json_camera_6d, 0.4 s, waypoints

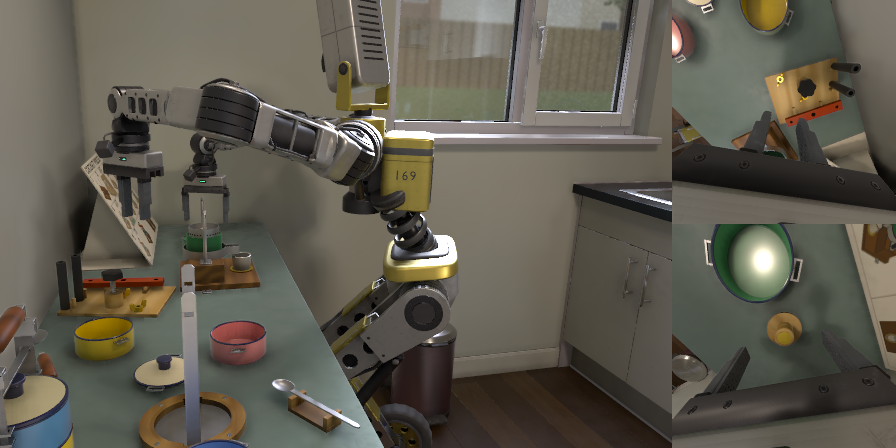R -373 -21 1622, -3 97 25, -100 -4 4, 101. L -391 -24 1104, -3 97 25, -90 -13 42, 36. Base. Camera 465, 3 -97 -25
{"right": {"position": [-0.373, -0.021, 1.622], "rotation": [-0.048, 0.245, -0.968, -0.998, -0.039, 0.040], "gripper": 0.101}, "left": {"position": [-0.391, -0.024, 1.104], "rotation": [-0.443, 0.215, -0.871, -0.896, -0.135, 0.422], "gripper": 0.036}, "base": [0.000, 0.000, 0.000]}

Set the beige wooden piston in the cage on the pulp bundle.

{"right": {"position": [-0.373, -0.021, 1.622], "rotation": [-0.048, 0.245, -0.968, -0.998, -0.039, 0.040], "gripper": 0.101}, "left": {"position": [-0.408, 0.017, 1.079], "rotation": [-0.432, 0.210, -0.877, -0.901, -0.131, 0.413], "gripper": 0.036}, "base": [0.000, 0.000, 0.000]}
